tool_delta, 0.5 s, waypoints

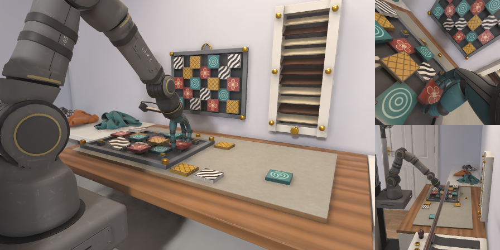R -27 224 778, 0 100 1, 54 -1 84, 51, tips 13 7 105, 18 70 106, 3 71 106. Base. Camera 270, 0 21 98, 100 1 0

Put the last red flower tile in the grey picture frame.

R496499491500500500504t500497500i500503500m500503500 B500500500
